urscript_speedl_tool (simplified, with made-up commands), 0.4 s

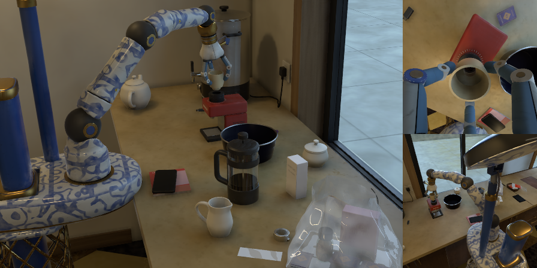R 34 634 1992, 13 98 13, 28 9 -96, 53, tips 0 -34 146, 30 17 146, -30 17 146. Base. Camera 877, -1 40 92, 100 4 0

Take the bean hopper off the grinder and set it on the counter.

speedl(in_tool([-0.162, -0.002, -0.009, 0.33, 0.46, -0.09]), a=5)
rq_move(186)
set_thumb([0.000, 0.000, 0.000])
set_index([0.000, 0.000, 0.000])
set_middle([0.000, 0.000, 0.000])
set_base([0.000, 0.000, 0.000])
